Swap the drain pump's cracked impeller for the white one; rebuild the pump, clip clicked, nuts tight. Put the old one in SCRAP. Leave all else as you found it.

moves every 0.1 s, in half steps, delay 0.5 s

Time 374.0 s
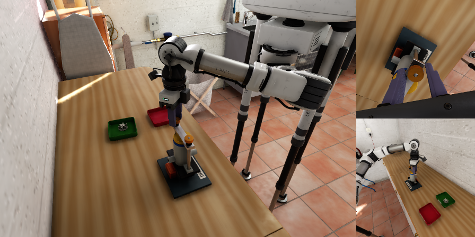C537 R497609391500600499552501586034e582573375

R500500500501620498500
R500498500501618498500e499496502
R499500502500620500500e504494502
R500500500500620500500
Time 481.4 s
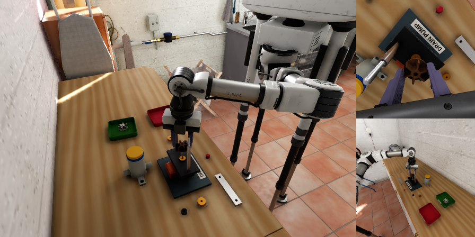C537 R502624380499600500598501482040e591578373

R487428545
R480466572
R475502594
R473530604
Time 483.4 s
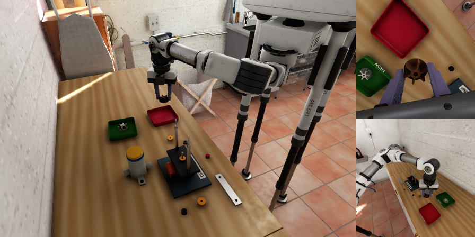C537 R482623451500600499599500483040e548570391

R501568503
R501546498
R500530500
R500516500
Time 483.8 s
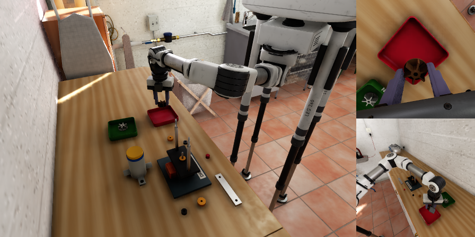C537 R478641464500600499598500483040e537577397

hold
hold
R500506500500500500516
hold
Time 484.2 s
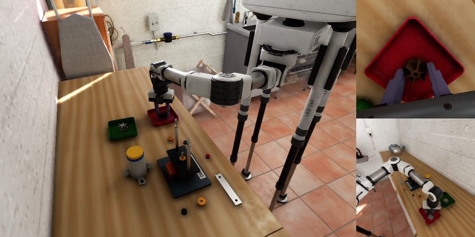C537 R478655465500600499598500482040e535584397

hold
hold
hold
hold
hold
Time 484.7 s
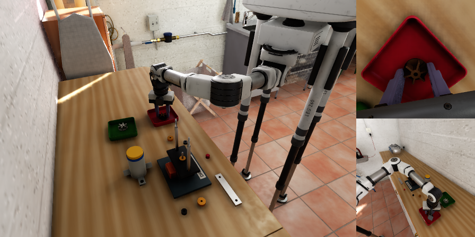C537 R478656465500600499598500482040e535585397

hold
hold
R500480500
R496462498
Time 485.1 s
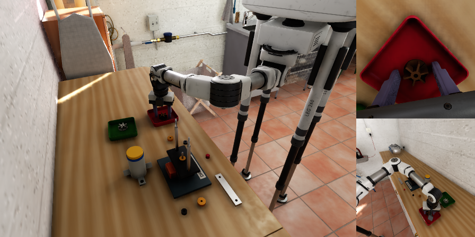C537 R478657465500600499598500482056e535585397

R478448490500504500500
R456450481500510500500
R427462473500514500500
R408480465500516500500
R397496460500516500500
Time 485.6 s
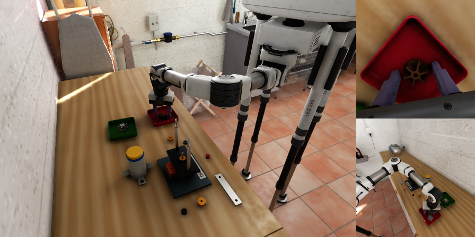C537 R478656465500600499598500482056e535584397

R396502459500516500500
R396506459500518500500
R399506461499516502500
R408510465499514502500
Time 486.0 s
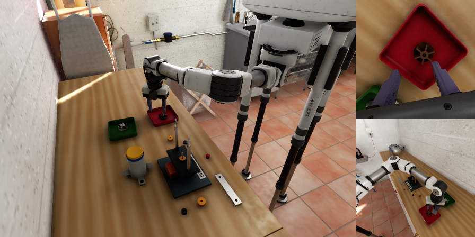C537 R470646462500600499597500477056e534581399

R423514471499512502500
R446518479497510501500
R466518488
R483514493499504502500
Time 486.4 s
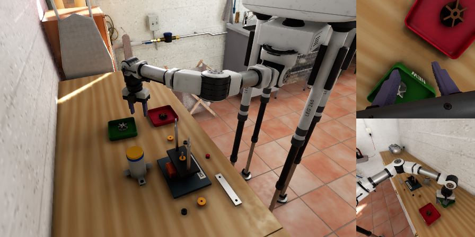C537 R450646454501600500594499466056e526585407

hold
hold
hold
R505500493500502500500
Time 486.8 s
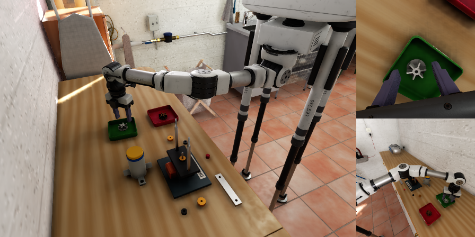C537 R434648448501600500591499458056e519589417

R508500486500504500500
hold
R502500494
hold
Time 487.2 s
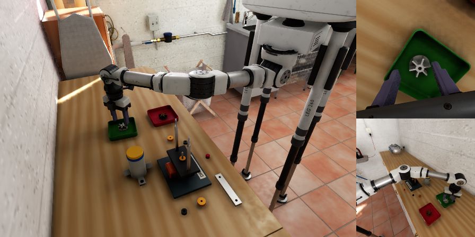C537 R432650447500600500590500456056e518590419

hold
R500514500
R500526500
R500532500
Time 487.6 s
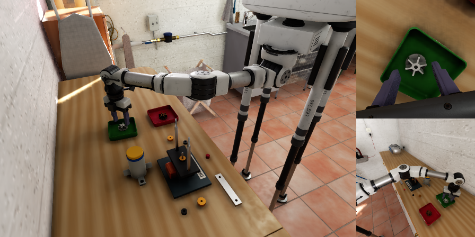C537 R433650445500600500589500454056e519590417

R499528502
R502518501
hold
hold
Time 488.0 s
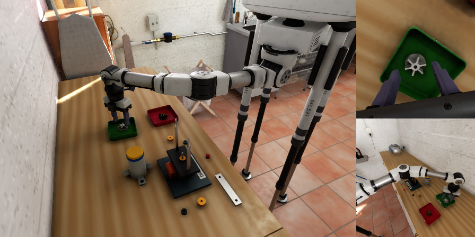C537 R433651445500600500589500454056e519591417

R500500500500500500460
R500500500500500500460
R500500500500500500460
R500500500500500500460
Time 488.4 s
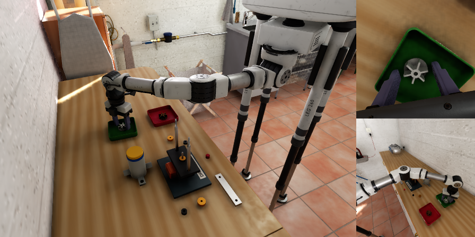C537 R433656445500600500589500454056e519593417

R500500500500500500490
R500500500500500500490
R500500500500500500490
hold
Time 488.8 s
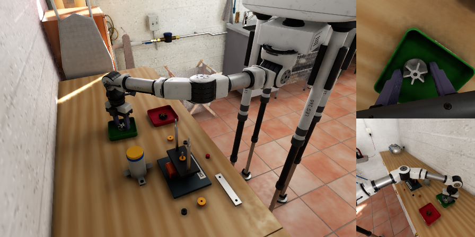C537 R433656445500600500589500454042e519593417

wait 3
R504480495
R512458488500498500500
R531438468500496500500
R553432449500494500500
R567430435500494500500
R571432431501492498500
R573432431501492498500
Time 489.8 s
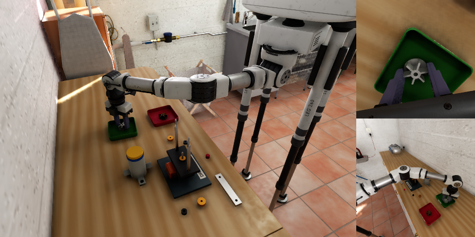C537 R434654445500600500589500454040e519593416

R573434431501494498500
R573434431500494500500
R571434431501494498500
R571434431501494498500
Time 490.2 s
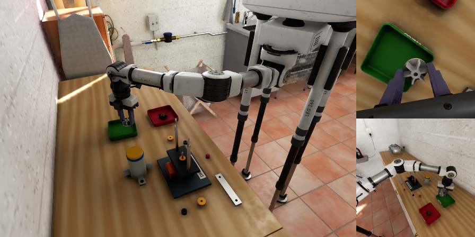C537 R445641434499600499591500458040e528585405

R571434431501494498500
R572434429500492500500
R571432431500492500500
R571434431500494500500
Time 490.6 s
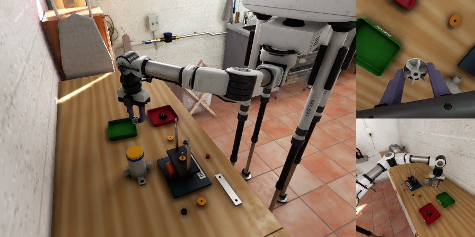C537 R459627420499600499593500462040e542577392

R571434431501494498500
R571436431501494498500
R571438431500494500500
R568452434498494499500
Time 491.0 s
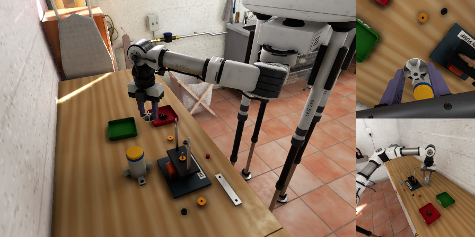C537 R474614406499600499594500467040e558570384

R564476438498494499500
R549520452501494498500
R534562467501494498500
R518596484500494500500
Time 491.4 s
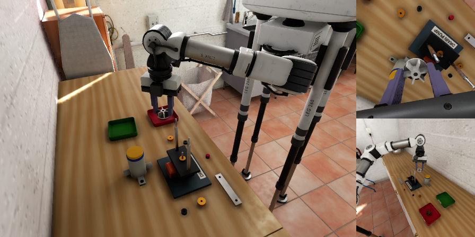C537 R489601393499600500596500471040e574564380

R507612494500494500500
R502608501500496500500
R500594500500496500500
R500570500
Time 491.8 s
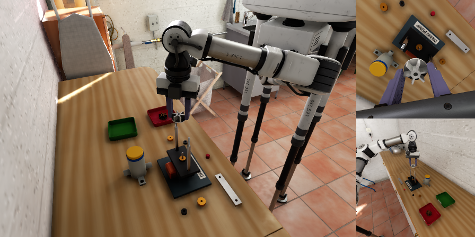C537 R500599381500600500597500475040e586564378

R500548500
R499524502
hold
hold
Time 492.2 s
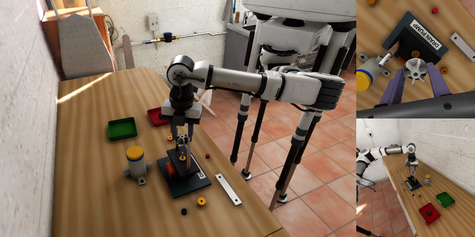C537 R502620380500600499598500478040e590573374

hold
R500508500
R500518500
R502526501
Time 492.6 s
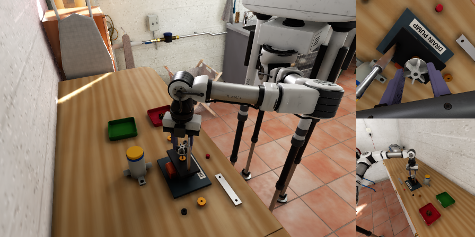C537 R502629380500600499598500479040e591578372

R502526501
R500526500
R500528500
R500520500
hold
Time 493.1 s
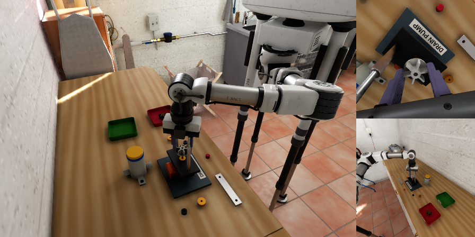C537 R502631380500600499598500479040e591579372

hold
R502512501
R502520501
R500524500
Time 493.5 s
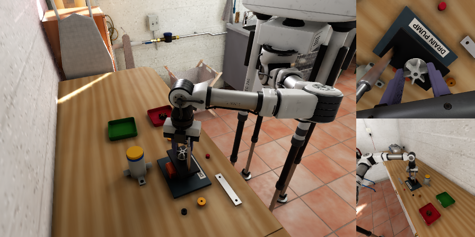C537 R502635380499600499598500479040e591581372

R500522500
R502516501
hold
hold
R502506501
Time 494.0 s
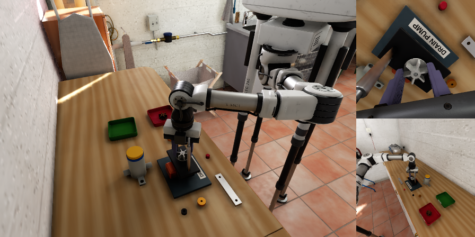C537 R502637380499600499598501479040e592582372

R500502500501500498516
hold
hold
hold
R500500500
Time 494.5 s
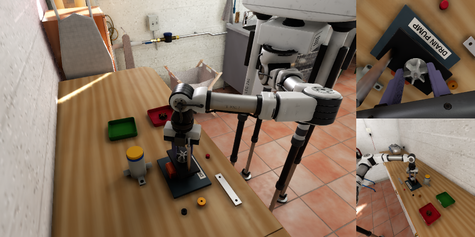C537 R502638380499600499598501479040e592583371

hold
hold
hold
R500480500
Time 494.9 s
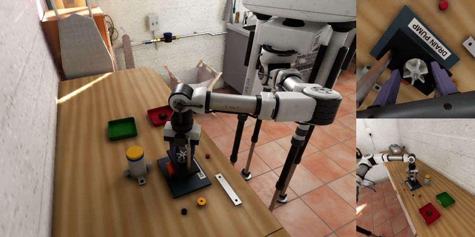C537 R502638380500600499598500479056e591583371

R500458500
R500436500
R500426500
R498414499
R500406500500500500475
R507400505
R517406512
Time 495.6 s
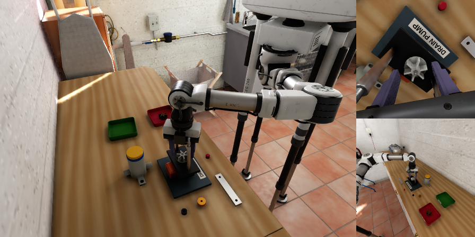C537 R502635380500600499598500479056e591581372

R536432527e529460513
R556468542e549474508
R571508553
R576538557
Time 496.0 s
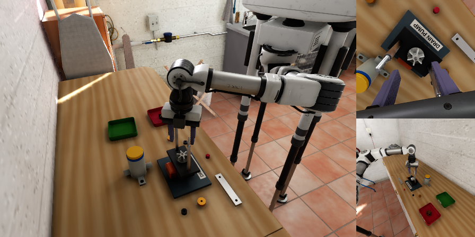C537 R502618380500600499598500479056e591573374

R571566553
R563584547
R544600534503500499500
R528608521
